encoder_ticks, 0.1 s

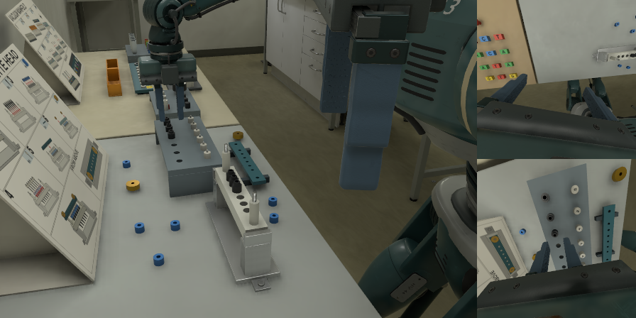R joints 107 37 -118 83 -74 75 -69, 531 -228 118, -1 0 -100, -94 -33 1, 28. L joints 19 119 11 121 131 -100 33, 273 351 342, 0 0 -100, 0 -100 0, 110. Torso joints 409. Base. Camera 325 633 458, 7 -89 -46, -100 -7 0
3267,2471,703,2996,1212,2898,1262,28,2268,3405,2170,3430,3536,916,2422,110,409,0,0,2048

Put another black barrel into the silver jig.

3253,2473,699,2985,1202,2886,1253,28,2269,3405,2169,3430,3535,915,2422,110,409,0,0,2048
